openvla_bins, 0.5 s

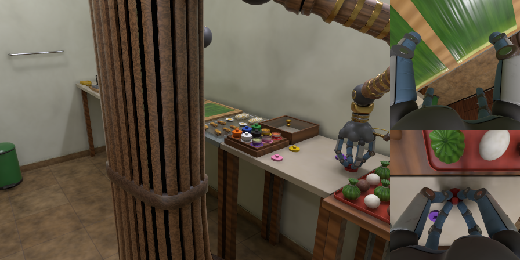R 636 133 1236, 1 94 34, -99 -4 16, 25, tips 0 -22 179, 22 0 178, 0 23 179, -22 0 179. L -146 -262 1985, 2 94 33, 71 23 -67, 195, tips 0 110 179, 110 0 179, 0 -110 179, -110 0 179. Base. Camera 581, -2 -94 -34

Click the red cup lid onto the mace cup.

128 131 129 128 128 128 15 128 129 128 124 128 128 128 122 128 134 128 128 128 128 128 128 128 128 255 128 128 128 128 128 128 128 128 128 128 128 128 128 128 128
